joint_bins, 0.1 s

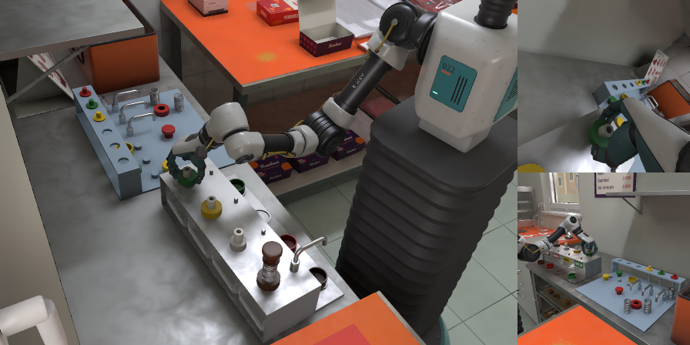R joints 26 11 89 -22 -96 56, 513 -391 938, 0 1 -100, 42 -91 -1, 44, tips 15 17 124, 24 76 125, 6 76 125, -10 42 59, -22 41 53. Torso joints 395. Base. Camera 1085 408 1834, -54 -52 -67, -74 67 7

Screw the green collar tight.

139 125 108 120 114 161 77 128 129 128 128 128 128 128 128 128 128 128 128 128 128 128 128 128 128 128
